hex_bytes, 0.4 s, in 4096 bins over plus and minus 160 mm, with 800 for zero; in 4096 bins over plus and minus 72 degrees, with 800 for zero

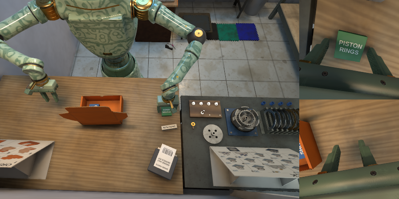R -530 858 392, -1 94 -34, -100 0 2, 40. L 87 966 369, 1 99 -16, -100 1 -4, 82. Base. Camera 984, -1 91 41, 100 1 0

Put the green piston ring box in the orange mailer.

800800800800800800A2D8098007FE7FD7FC80E6ED800800800
